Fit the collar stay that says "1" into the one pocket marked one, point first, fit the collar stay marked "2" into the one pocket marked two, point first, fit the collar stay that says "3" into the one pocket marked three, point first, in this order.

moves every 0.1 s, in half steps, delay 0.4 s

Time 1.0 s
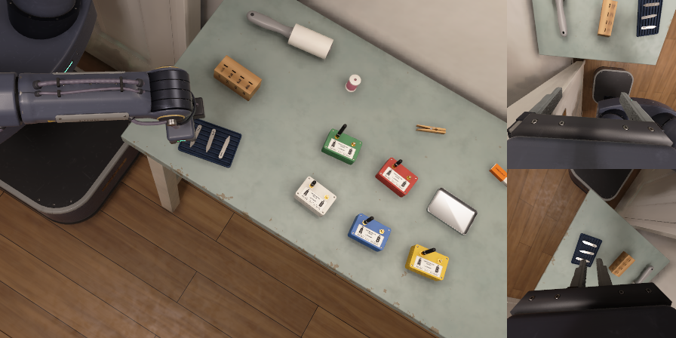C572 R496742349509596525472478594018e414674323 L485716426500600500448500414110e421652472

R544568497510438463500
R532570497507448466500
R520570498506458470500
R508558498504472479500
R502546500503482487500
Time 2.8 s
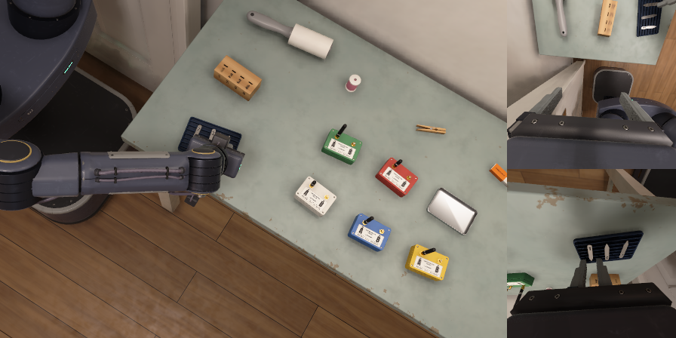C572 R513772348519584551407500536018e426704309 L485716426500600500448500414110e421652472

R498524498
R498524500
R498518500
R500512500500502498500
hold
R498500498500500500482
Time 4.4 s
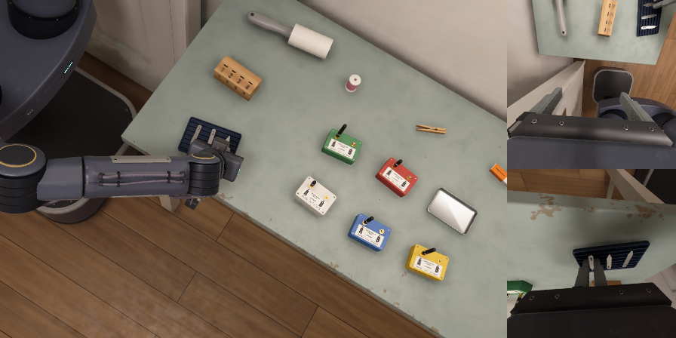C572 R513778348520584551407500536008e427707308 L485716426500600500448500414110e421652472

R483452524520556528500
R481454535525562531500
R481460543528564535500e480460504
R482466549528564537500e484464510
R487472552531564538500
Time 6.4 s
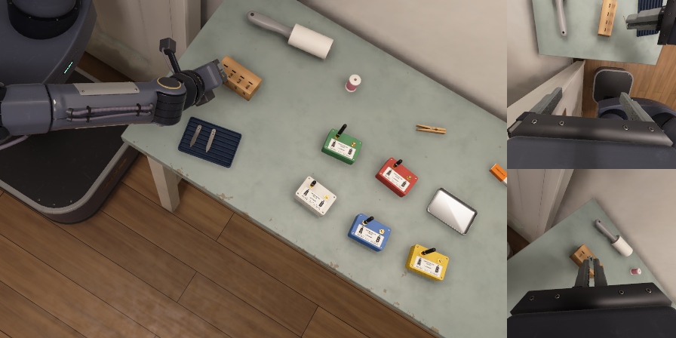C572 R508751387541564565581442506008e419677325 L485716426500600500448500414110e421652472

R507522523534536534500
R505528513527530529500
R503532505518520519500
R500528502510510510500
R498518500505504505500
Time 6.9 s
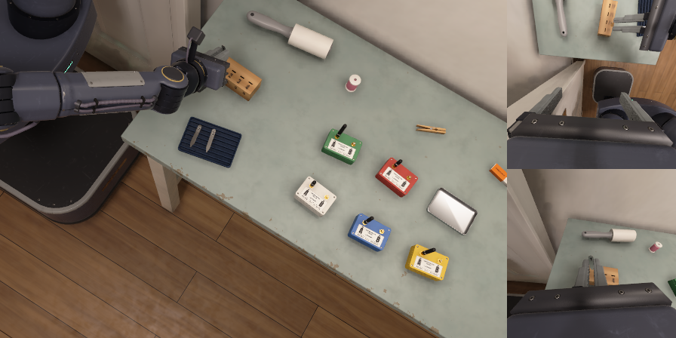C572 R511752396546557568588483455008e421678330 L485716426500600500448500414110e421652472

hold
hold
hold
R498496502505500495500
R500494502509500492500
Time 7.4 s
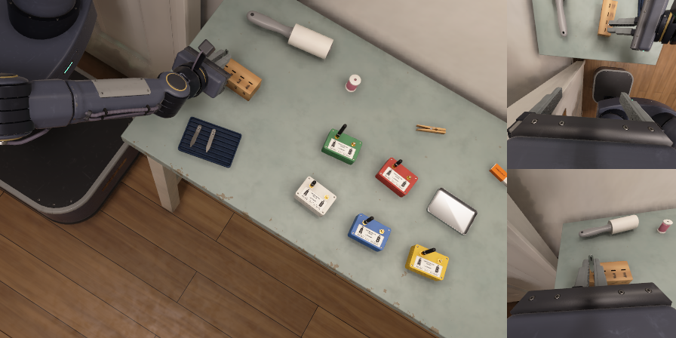C572 R512759397548555569582500443008e425683329 L485716426500600500448500414110e421652472

R498494498514500487500
R498496498515500486500
R497500497512502489500
R498504500
R498504502
hold
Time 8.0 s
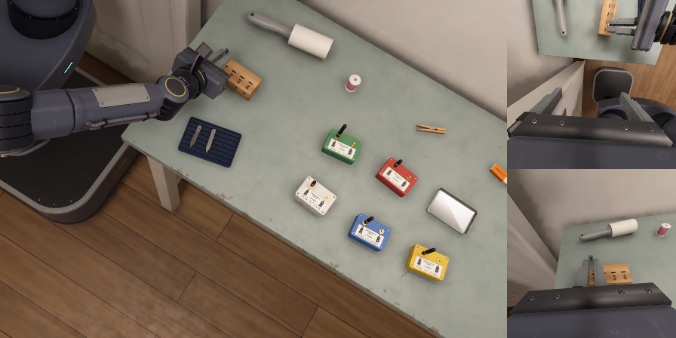C572 R512758397551547572582499443008e425690320 L485716426500600500448500414110e421652472

hold
hold
R498498498
R500502498502498500500
R500506498
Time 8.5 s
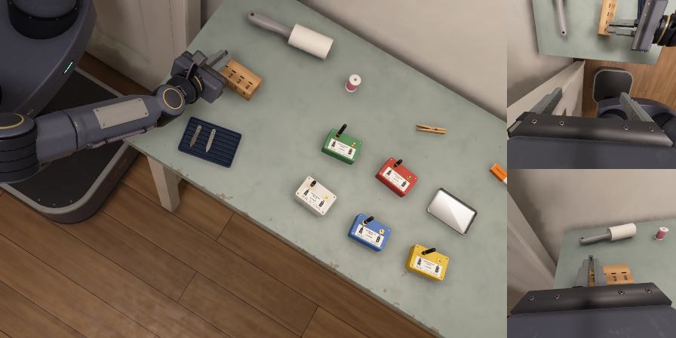C572 R513759398553543573582498442008e426693317 L485716426500600500448500414110e421652472

R498510498
R496508501
R498508500
R498508500
R498508498
R498508498
R498508498
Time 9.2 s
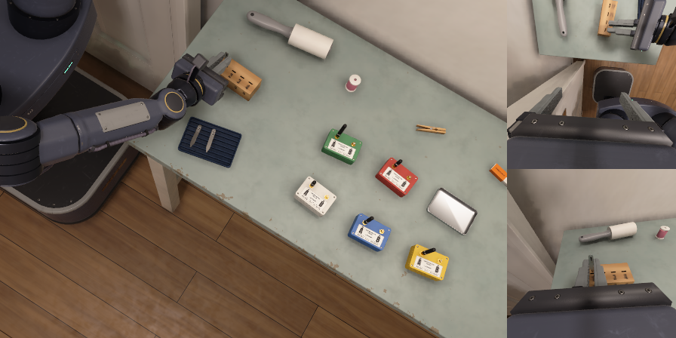C572 R513761397552542574582499443008e427696316 L485716426500600500448500414110e421652472

R498510500
R498510500
R498510500
R498510498
R496510499
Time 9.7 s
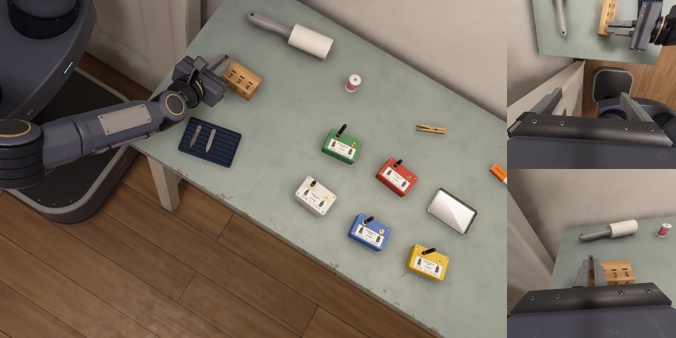C572 R513763397552542574582499443008e427698315 L485716426500600500448500414110e421652472

R498510500
R498510500
R498510500
R498506498
hold
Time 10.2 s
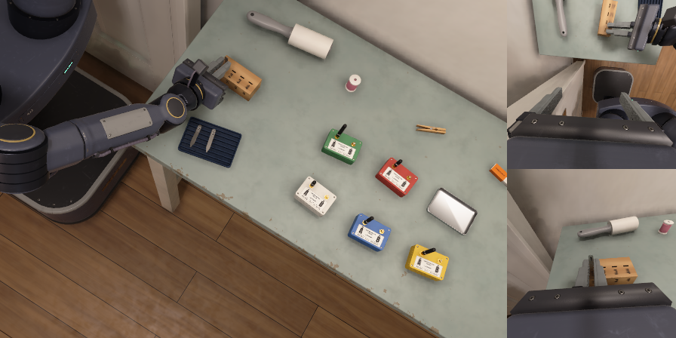C572 R513767397552542574582499443008e428701314 L485716426500600500448500414110e421652472

R498500500
hold
R498498500500500500510
R498498498500500500506
hold
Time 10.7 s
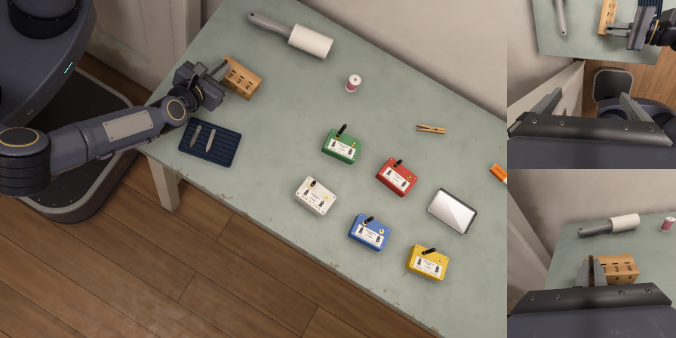C572 R513769397552542574582499443008e429702314 L485716426500600500448500414110e421652472

hold
hold
R492490493498500502500
R486478483495500503500
R479470470483500508500
R473470461470498513504
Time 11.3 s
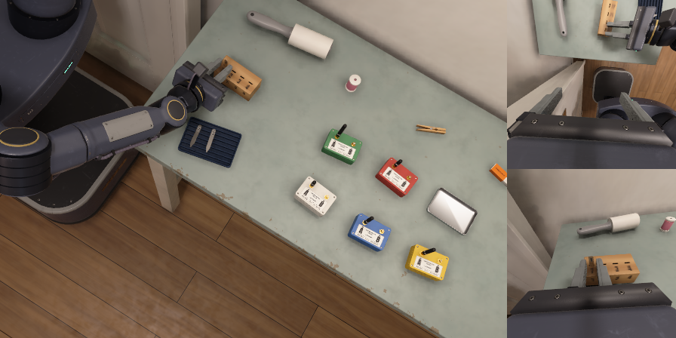C572 R513769397552542574582499443014e429702314 L485716426500600500448500414110e421652472

R473474451455496520500e467376605
R473482440442496527500e468388636
R475486432433496533500
R475488432430496536500
R477492433430496536500
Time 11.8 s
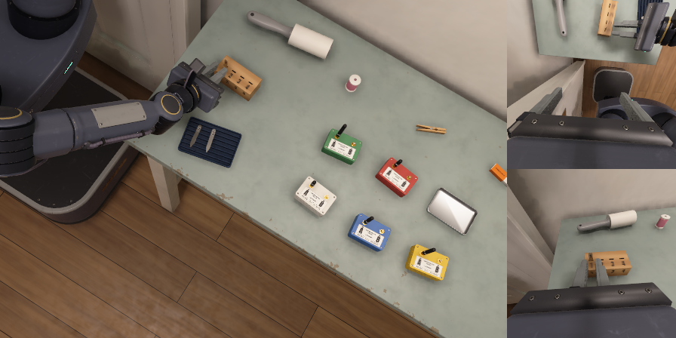C572 R509763391548556567583496444014e423681326 L485716426500600500448500414110e421652472

R478494435428494538500
R478498437431494539500
R478504437429492540500
R480516443433492539500
R481528451439494538500
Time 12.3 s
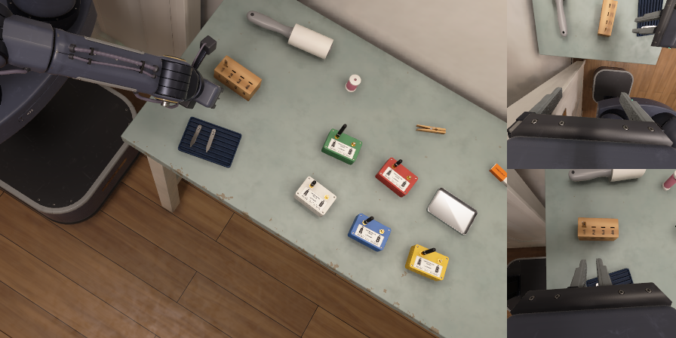C572 R503761374524594524587490452018e420670360 L485716426500600500448500415110e421652472

R486536464449496531500
R491538477460496525500
R494534491473496516500
R495532497484498510500
R498522498493498506500
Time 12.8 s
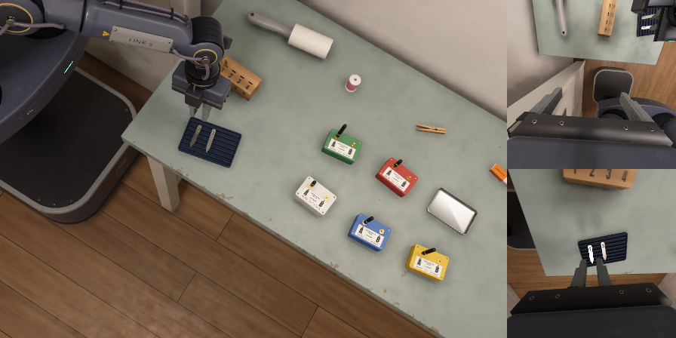C572 R498765360491595469592496461018e430686378 L485716426500600500448500414110e421652472

hold
R498500498500500500500
hold
hold
R498504500
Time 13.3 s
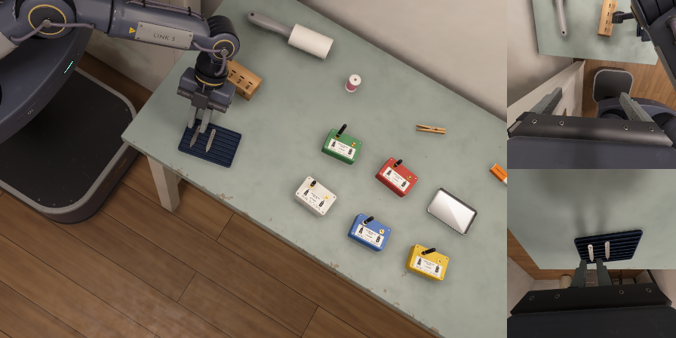C572 R498772358482586453593500464018e434696382 L485716426500600500448500414110e421652472

R498514502
R498522502
R498524500
R498520500
R498514500
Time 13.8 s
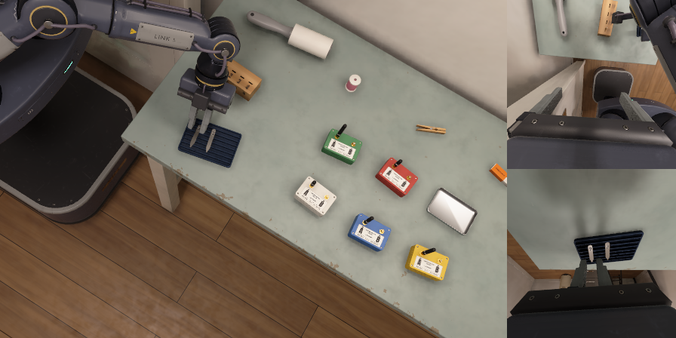C572 R498772358482586453593500464018e434696383 L485716426500600500448500414110e421652472

R498508500
R496502499500500500482
hold
hold
hold
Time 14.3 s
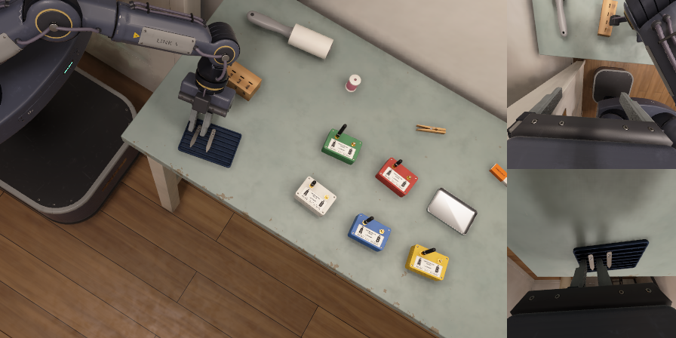C572 R498778359482586453593500464018e435699383 L485716426500600500448500414110e421652472

hold
hold
hold
R498486500502500498500
R498468500505502495500
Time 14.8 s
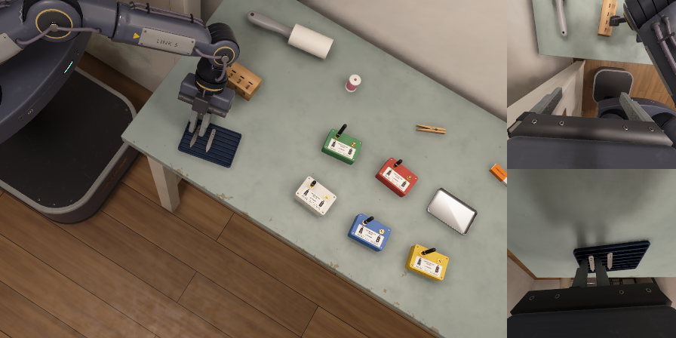C572 R498778358482586453593500464008e435699383 L485716426500600500448500414110e421652472

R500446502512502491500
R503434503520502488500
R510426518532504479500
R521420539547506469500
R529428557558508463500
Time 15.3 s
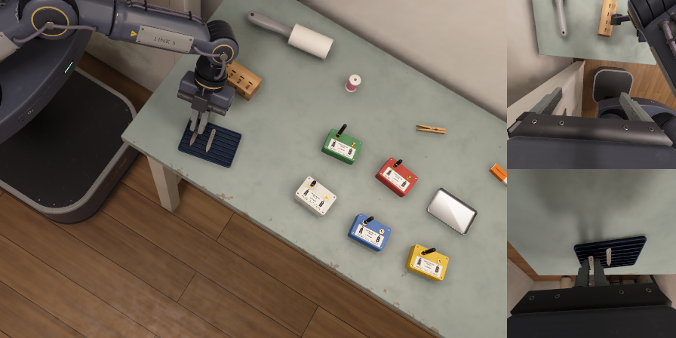C572 R498773359484589457593499463008e433694382 L485716426500600500448500414110e421652472

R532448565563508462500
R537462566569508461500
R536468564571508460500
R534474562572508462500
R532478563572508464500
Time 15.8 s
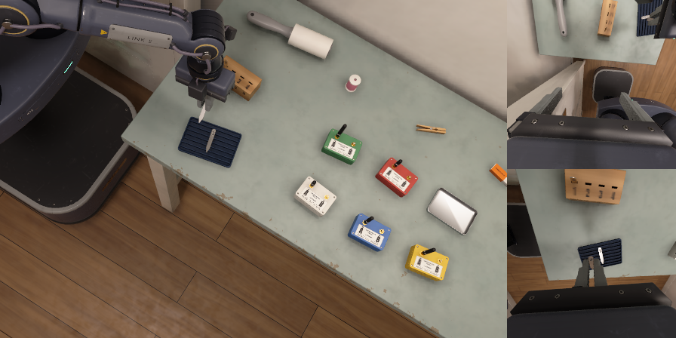C572 R503757368504599491590492457008e426678373 L485716426500600500448500414110e421652472

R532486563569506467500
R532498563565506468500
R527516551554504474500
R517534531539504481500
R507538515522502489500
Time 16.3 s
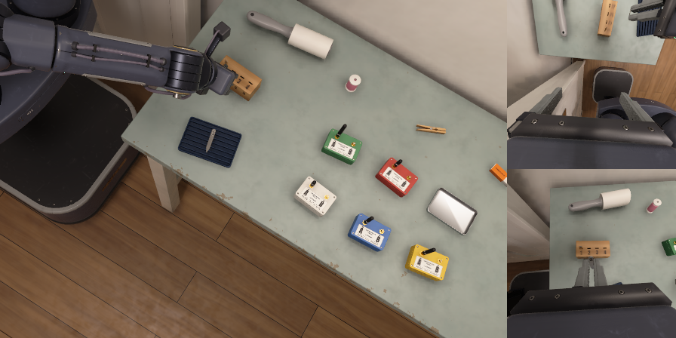C572 R513750386539576552584495445008e420671346 L485716426500600500448500414110e421652472

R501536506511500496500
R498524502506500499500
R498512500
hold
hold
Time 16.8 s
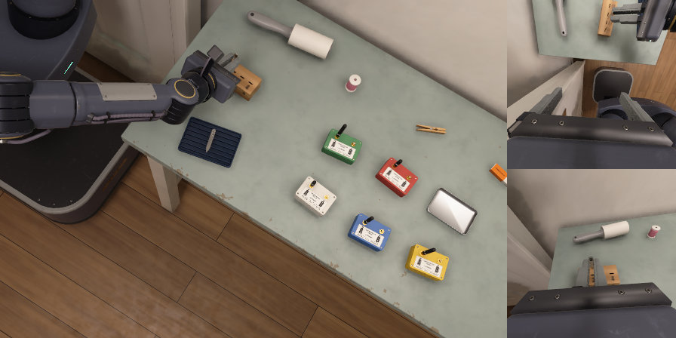C572 R518756394550551570581500442008e426683330 L485716426500600500448500414110e421652472

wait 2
R496496501493498504500
R496492499485498507500
R498494498485498507500
R497502497489500506500
hold
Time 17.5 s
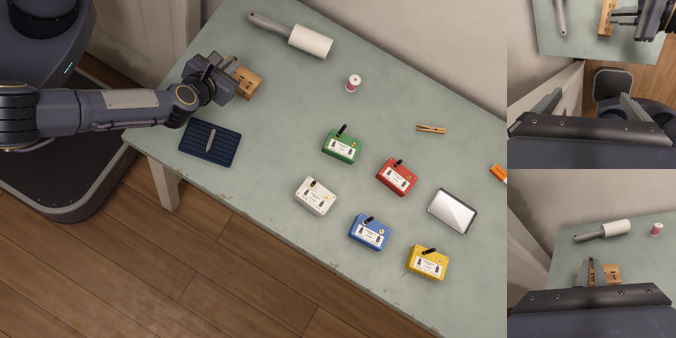C572 R518758394550551571582501442008e427685329 L485716426500600500448500414110e421652472

hold
hold
R498500500
R498504500
R498508500
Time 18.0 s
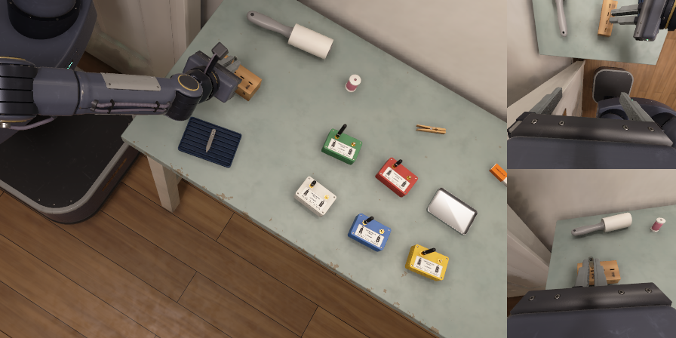C572 R517758394546559566582500443008e427681336 L485716426500600500448500414110e421652472

R498508500
R498508500
R498508498
R498508498
R496508501
R496508501
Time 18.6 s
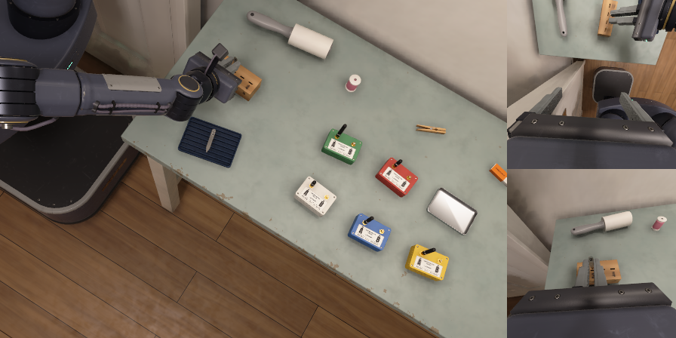C572 R518760394546559566582500443008e428683335 L485716426500600500448500414110e421652472

R496508499
R498510498
R498510498
R498510498
R498510498
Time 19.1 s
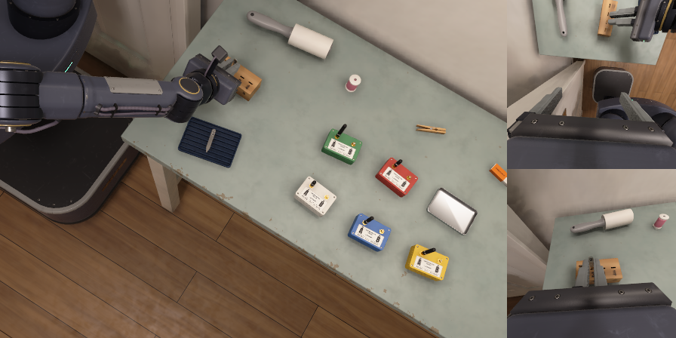C572 R517762394546559566582500443008e428684335 L485716426500600500448500414110e421652472

R498510500
R498510500
R498510500
R498510498
R498508498
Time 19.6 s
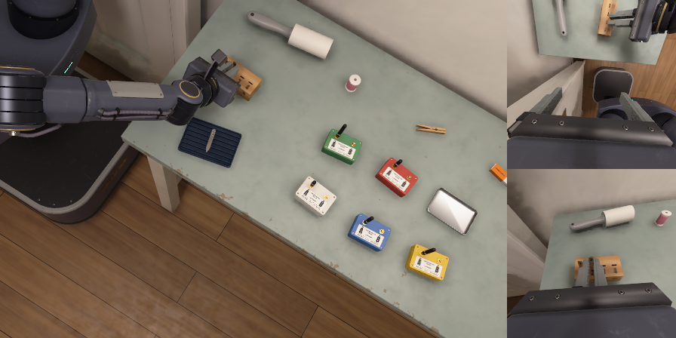C572 R517766394546559566582500443008e429686334 L485716426500600500448500414110e421652472

R498508498
hold
hold
hold
R498498500500500500510
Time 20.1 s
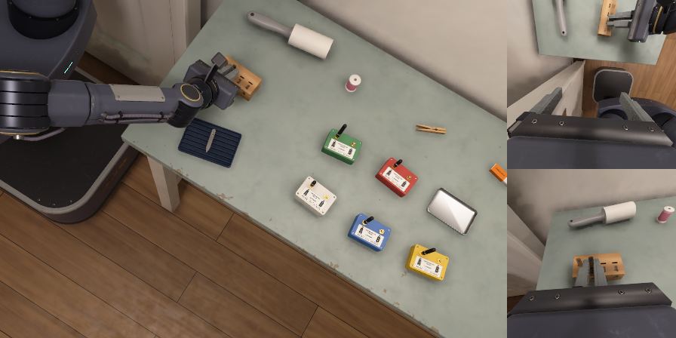C572 R517768394546559566582500443008e430688333 L485716426500600500448500414110e421652472

R498498500500500500506
hold
hold
R495492495
R487478486496500501500
R482466473487498505500
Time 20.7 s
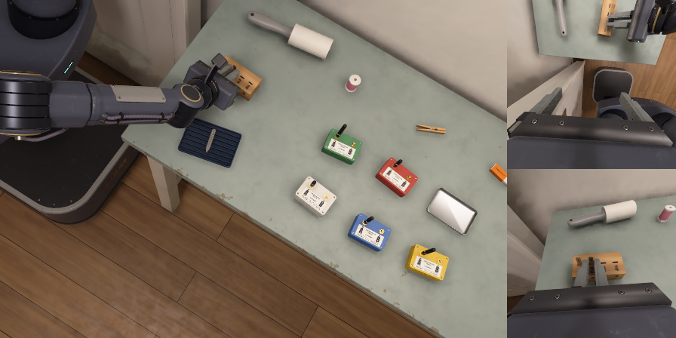C572 R518769394546559566582500443018e431688333 L485716426500600500448500414110e421652472

R477460460470496511500
R476464446455494518504
R475474432440492523500
R477488423431490529500
R479492423425490533500
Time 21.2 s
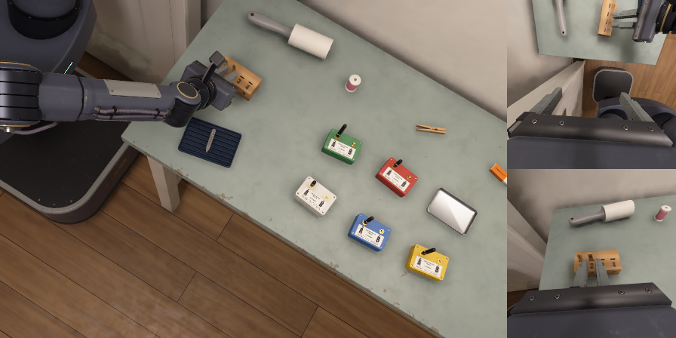C572 R515764389543567560583497444014e426680338 L485716426500600500448500414110e421652472

R479494423424488535500
R480500427426486534500
R480510429428486536500
R483524438432488537500
R487534450440490535500
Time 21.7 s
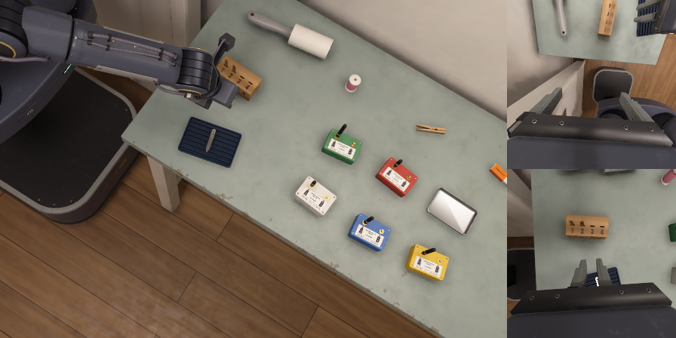C572 R509760370519597513589489456018e425675363 L485716426500600500448500414110e421652472

R491542469455492528500
R494542483469494519500
R494536493480496512500
R495528497489498506500
R498514500
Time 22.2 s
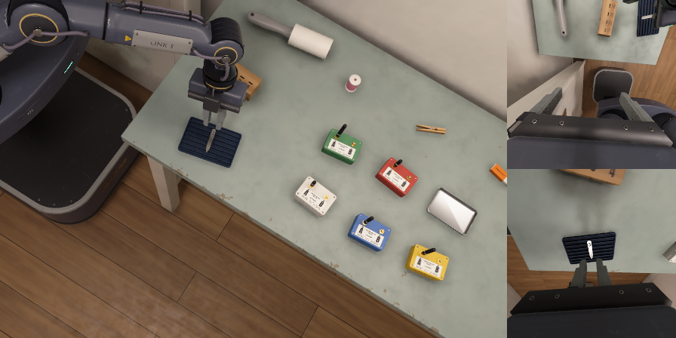C572 R507765357492593464595496470018e433691376 L485716426500600500448500414110e421652472

hold
R498498500500500500500
hold
hold
R498508498
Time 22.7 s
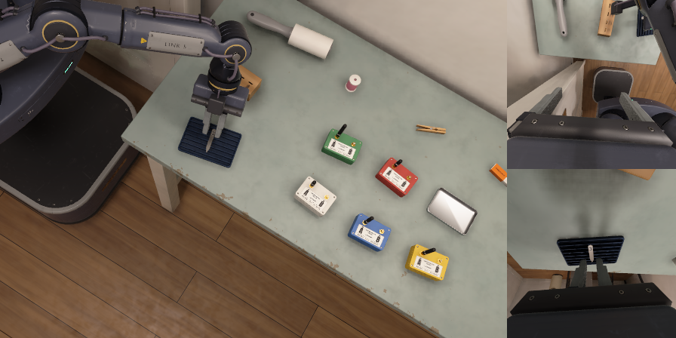C572 R506772356486587452596500472018e438703380 L485716426500600500448500414110e421652472

R498518498
R498524498
R498522498
R496518499
R496512501
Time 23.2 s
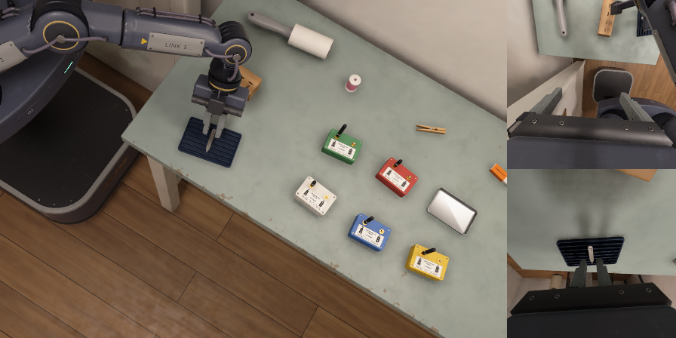C572 R506773356486587452596500472018e438703380 L485716426500600500448500414110e421652472

R498506500
R498500500500500500482
hold
hold
hold
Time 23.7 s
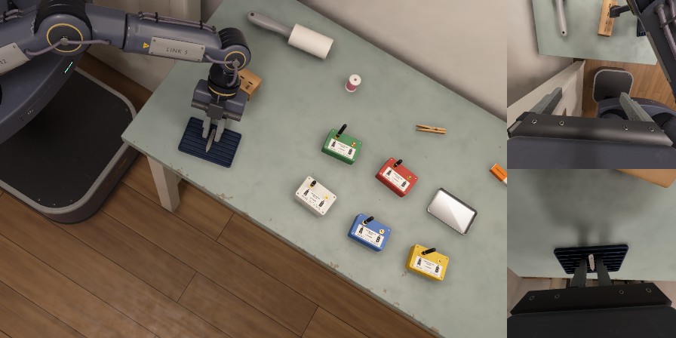C572 R506778356486587452596500472018e439706380 L485716426500600500448500414110e421652472

hold
hold
R498496498
R498480498502500498500
R498460500507502494500
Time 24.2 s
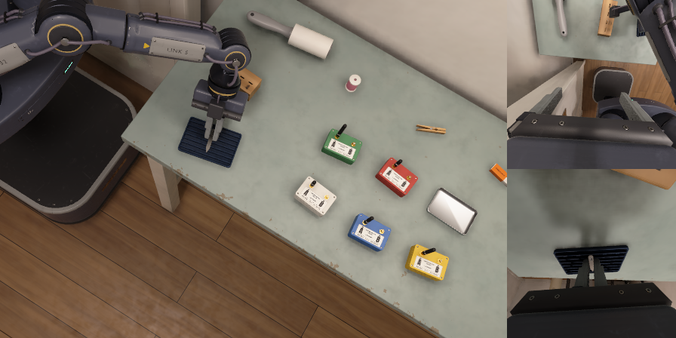C572 R506778356486587452596500472008e439706380 L485716426500600500448500414110e421652472

R501440504516502488500
R504430509525504484500
R510424527540508475500
R520422545552510468500
R525438558562510464500
R528454564568512463500
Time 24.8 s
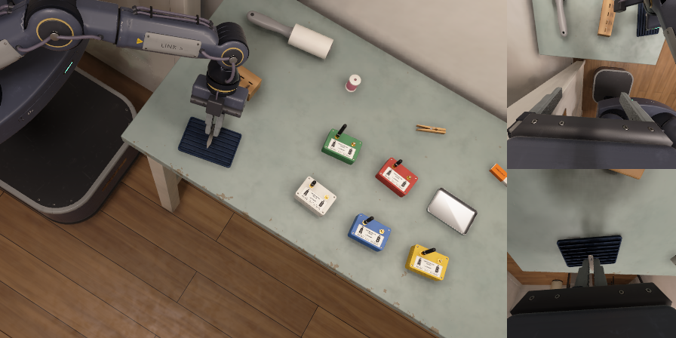C572 R507768357492592462595496470008e435695378 L485716426500600500448500414110e421652472

R528466565572512462500
R528472562572512464500
R528476562572510466500
R528480564573510468500
R526492564569508471500
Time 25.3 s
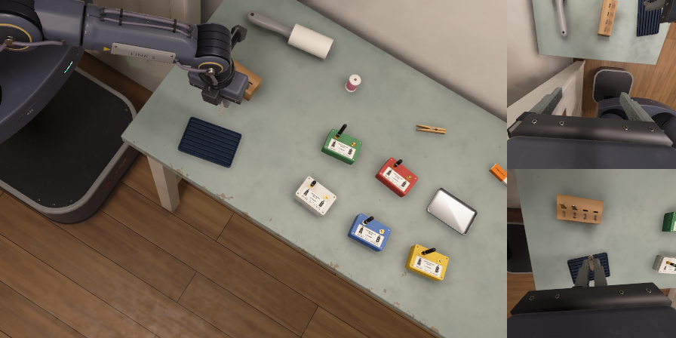C572 R513754371520597514589488456008e426676363 L485716426500600500448500414110e421652472

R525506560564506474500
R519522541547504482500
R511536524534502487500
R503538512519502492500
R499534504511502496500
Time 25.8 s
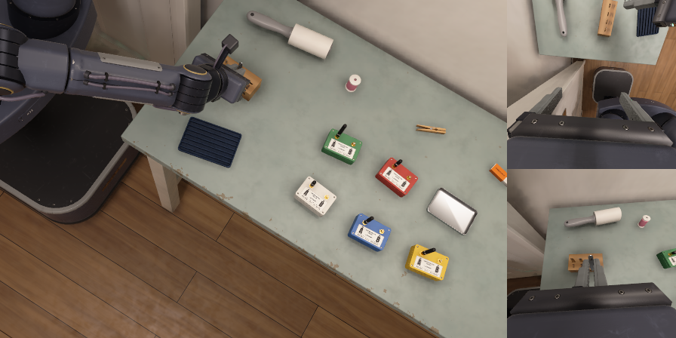C572 R521750387545564562583496444008e425678340 L485716426500600500448500414110e421652472

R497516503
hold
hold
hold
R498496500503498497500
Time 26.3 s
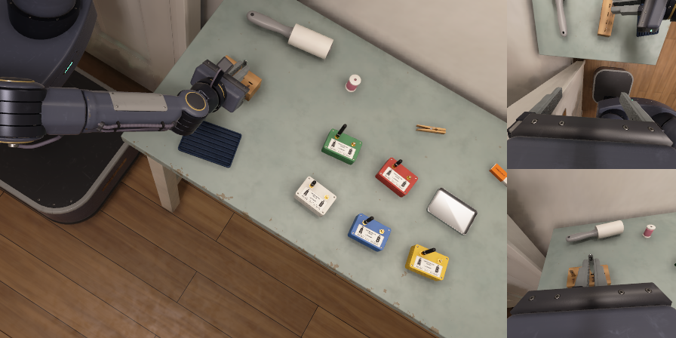C572 R523759390550550571582500442008e429688329 L485716426500600500448500414110e421652472

R500494500510498492500
R500496498515500486500
R497498497517500486500
R498500498514500489500
R498504500
hold
